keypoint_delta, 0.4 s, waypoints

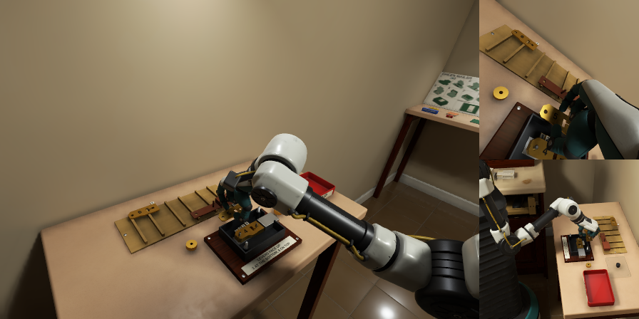R 17 396 460, -1 100 -2, -63 1 77, 13, tips 17 27 107, 17 65 108, 7 45 63, -11 43 56, -22 41 51. Base. Camera 1313, 4 47 88, 100 -9 0

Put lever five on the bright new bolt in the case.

R543511475492501508508501489t500512495i502488494m500500500r500500500l500500500
